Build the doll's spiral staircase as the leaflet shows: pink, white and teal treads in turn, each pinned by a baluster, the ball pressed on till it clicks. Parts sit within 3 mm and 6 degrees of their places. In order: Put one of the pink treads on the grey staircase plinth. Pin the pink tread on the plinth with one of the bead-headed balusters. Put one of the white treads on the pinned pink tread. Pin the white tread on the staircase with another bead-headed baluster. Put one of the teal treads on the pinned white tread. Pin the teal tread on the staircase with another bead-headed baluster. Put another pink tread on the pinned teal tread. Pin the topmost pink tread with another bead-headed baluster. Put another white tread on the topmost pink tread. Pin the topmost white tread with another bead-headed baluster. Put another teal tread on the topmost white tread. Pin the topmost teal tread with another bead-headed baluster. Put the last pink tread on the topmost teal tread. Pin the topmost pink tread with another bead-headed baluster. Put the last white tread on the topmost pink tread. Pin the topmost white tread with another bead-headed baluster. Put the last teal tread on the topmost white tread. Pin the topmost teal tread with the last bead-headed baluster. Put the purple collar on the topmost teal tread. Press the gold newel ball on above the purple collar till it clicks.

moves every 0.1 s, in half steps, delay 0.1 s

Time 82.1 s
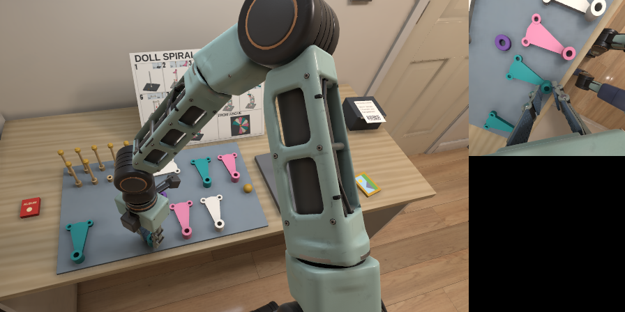C551 R465684328500600500588500452025e518545329

R504470501500502500500
R516446510500510500500
R530426520500520500500
R548412531500532500500
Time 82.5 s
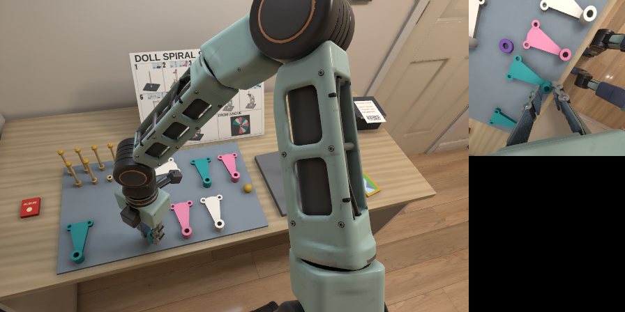C551 R467677329500600500586500449025e523540326

R562406539500542500500e583442445
R571406543498546499500
R577408547499550498500
R580414550499552498500
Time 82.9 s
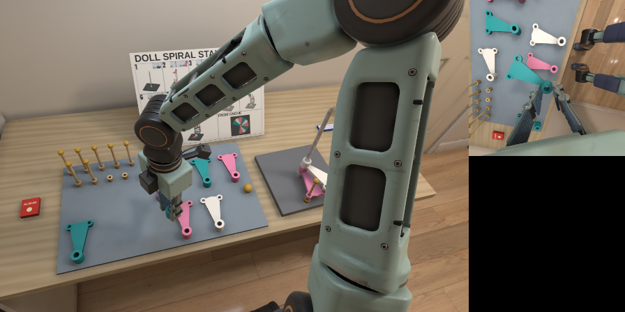C551 R480657336499600501568501426025e540527314

R585420553498552499500
R592434559498550499500
R596446560501550498500
R598448561501552498500
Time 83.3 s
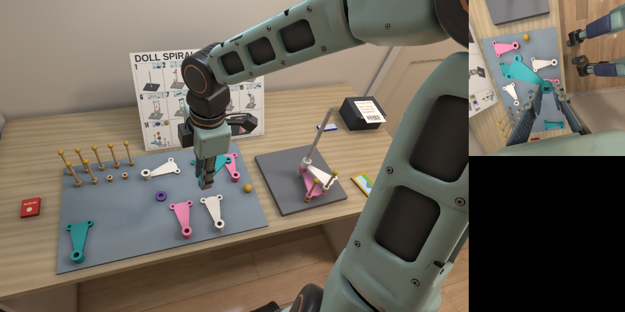C551 R499639347499600500535500406025e550518298

R600444561501554498500e522490471
R592434557501552498500
R585424553501550498500
R579414547499550498500
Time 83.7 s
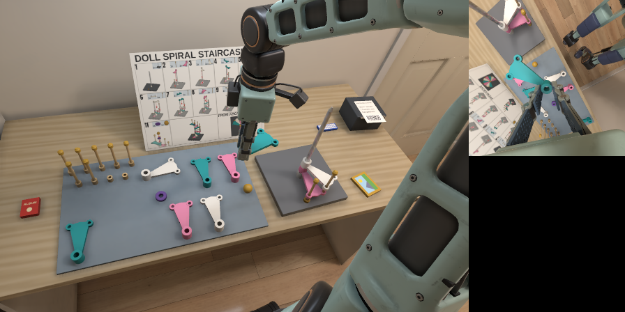C551 R520626360500600500495500400025e554515290

R577412547498550499500
R582416550500550500500
R588424552501550498500
R593436555499550498500
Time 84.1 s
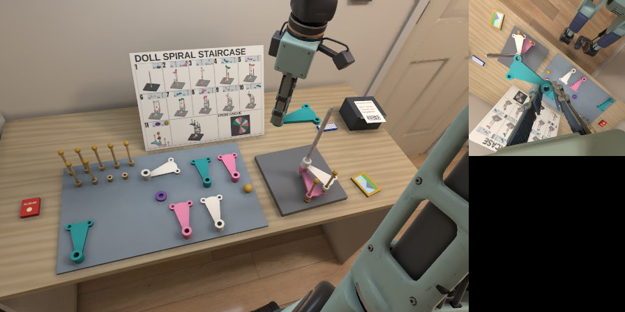C551 R537607370499600500459500409025e555514287

R598450561501550498500e537528541
R598474561500550500500e541534548
R595494556500546500500
R565522542501532498500
